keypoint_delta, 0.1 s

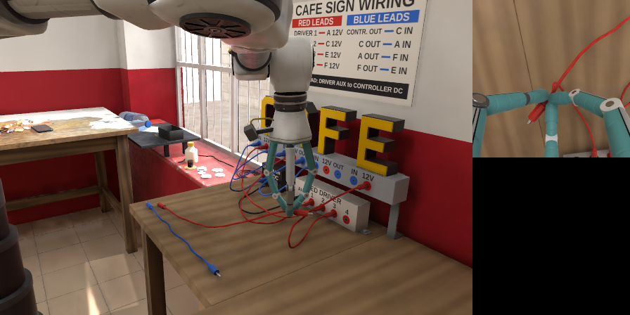R 107 318 666, 4 100 3, 11 -3 99, 0, tips 0 -10 199, 1 2 199, -6 4 197. Base. Camera 433, 0 30 95, 100 0 0

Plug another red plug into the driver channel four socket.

R523506526514499499497499507t500513496i483489491m513492494 B500500500
